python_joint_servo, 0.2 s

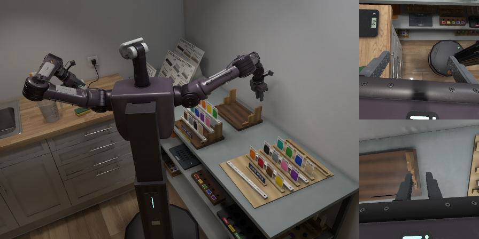R joints 8 121 -32 88 -61 21 -28, 347 -670 217, 9 -19 -98, -91 -40 0, 26. L joints 43 131 -36 118 -54 65 50, 333 380 360, 22 -60 -77, -94 -35 0, 110. Torso joints 780. Base. Camera -1214 -172 1162, 82 0 -57, -3 -100 -5
right.servo_j([0.134, 2.108, -0.558, 1.531, -1.070, 0.368, -0.484])
right.gripper.move(0.026)
left.servo_j([0.745, 2.281, -0.621, 2.053, -0.936, 1.142, 0.865])
left.gripper.move(0.110)
torso.move(0.780)
base.move(0.000, 0.000, 0.000)

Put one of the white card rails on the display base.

right.servo_j([0.318, 2.158, -0.743, 1.605, -1.082, 0.378, -0.404])
left.servo_j([0.744, 2.280, -0.620, 2.053, -0.936, 1.142, 0.866])
